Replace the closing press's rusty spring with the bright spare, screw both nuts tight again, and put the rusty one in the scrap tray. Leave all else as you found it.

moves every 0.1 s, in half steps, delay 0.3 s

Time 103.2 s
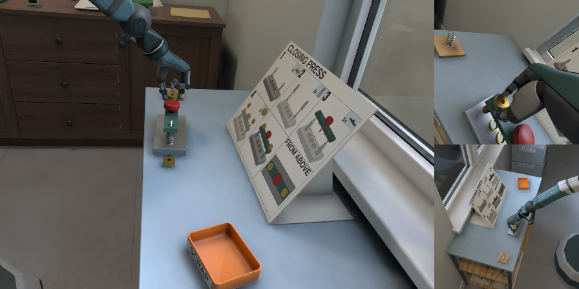C531 R481603479500600500587500549015t514523625i515563626m507545574e394501426

Rt497515498i504486496
Rt497516498i503486496
Rt499516498i501486496
Ri500486496
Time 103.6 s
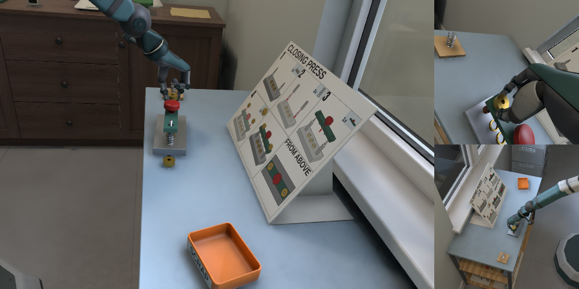C531 R481603479500600500587500549014t509525625i521562626m507545574e394501426

Rt496502500i503498500
Rt495498500i504501500
Rt495497500i504503500
Rt499495500i500504500
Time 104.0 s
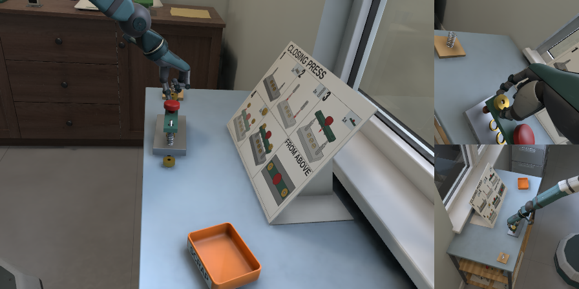C531 R481603479500600500587500549007t502529625i528558626m507545574e394501426

Rt507493500i494507500
Rt513493500i487507500
Rt515494500i486506500
Rt511499500i490500500
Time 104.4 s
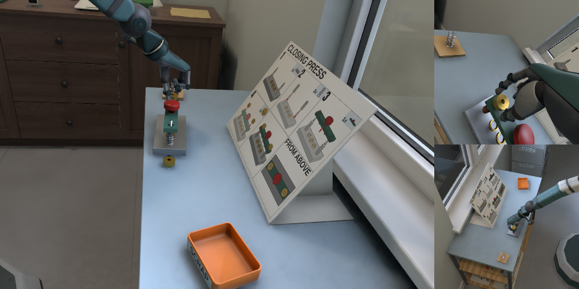C531 R481603479500600500587500549013t498525625i531561626m507545574e394501426

Rt506507499i496493499
Rt503513498i500486497
Rt501515498i501486497
Rt498512498i502487497
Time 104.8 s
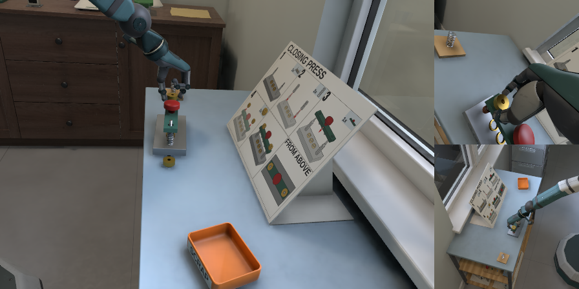C531 R481603479500600500587500549021t514520625i516567626m507545574e394501426

Rt497512498i503488497
Rt497513498i504487496
Rt496514498i504487496
Rt496515498i504486496
Rt497516498i504486496
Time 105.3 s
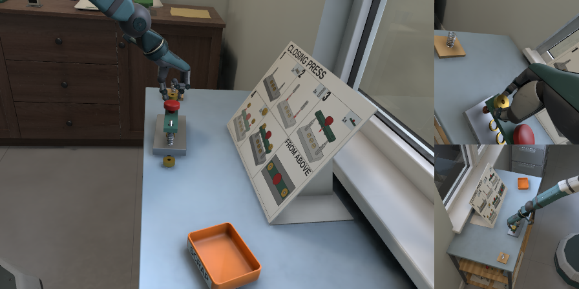C531 R481603479500600500587500549015t513524625i516563626m507545574e394501426

Rt498516498i503485496
Rt500516498
Ri498486496
Rt496499500i503500500
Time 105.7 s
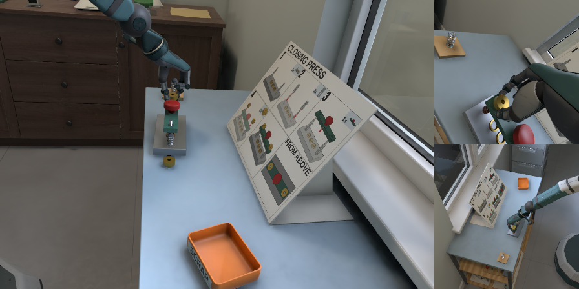C531 R481603479500600500587500549012t507526625i523561626m507545574e394501426

Rt495497500i504503500
Rt497495500i502504500
Rt503494500i496506500
Rt511492500i490507500
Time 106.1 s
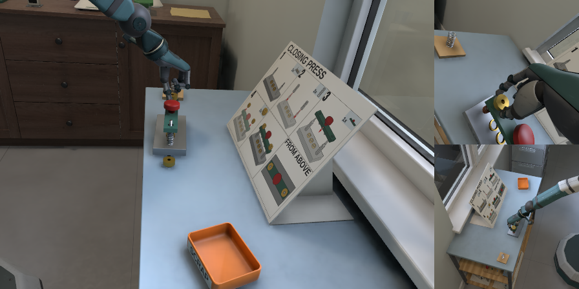C531 R481603479500600500587500549007t501529625i530558626m507545574e394501426

Rt515493500i486506500
Rt513497500i488503500
Rt507504499i493496499
Rt503511499i498489498
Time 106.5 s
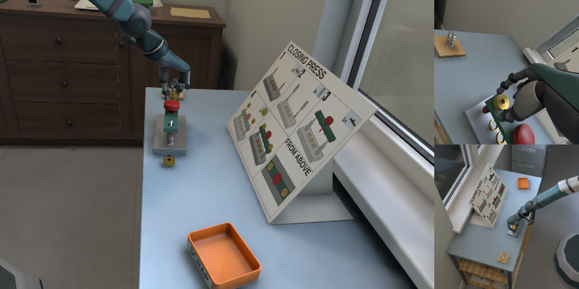C531 R481603479500600500587500549016t502523625i527564626m507545574e394501426

Rt502515498i501485497
Rt498513498i502487497
hold
Rt497513497i504488496
